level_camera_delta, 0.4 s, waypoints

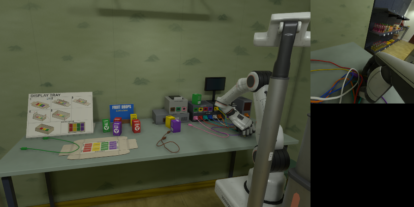R 652 571 1243, 31 91 28, 68 -1 -73, 4, tips 25 48 155, 25 86 157, 9 61 106, -14 57 94, -30 56 84. Base. Camera 1391, 0 27 96, 100 -1 0

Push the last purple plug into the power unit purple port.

R506504504497503498496t500505500i501495500m500500499r500500499l500500500 B500500500
